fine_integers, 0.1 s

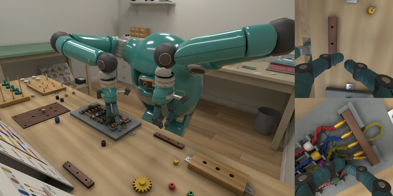R 415 16 33, 0 0 -100, 50 87 0, 45, tips 0 -7 144, 12 104 128, -12 8 147. L 381 243 93, -7 0 -100, 100 0 -7, 48, tips 0 9 145, 12 -9 146, -12 -103 128. Base. Camera 851 517 434, -73 -54 -42, -60 80 4
41512,1599,3324,-8149,-30321,-3,4544,0,-657,14397,1152,10363,12825,-1152,831,14653,38101,24313,9289,-21921,-21860,780,4810,0,924,14521,1151,-850,14627,-1151,-10341,12795,0,0,0

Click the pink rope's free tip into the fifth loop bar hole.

41636,1564,3048,-8311,-30321,-82,4814,0,-983,14616,1151,10360,12835,-1152,891,14674,38116,24316,9277,-21916,-21855,785,4840,0,913,14521,1151,-839,14630,-1151,-10346,12788,0,-1,-1
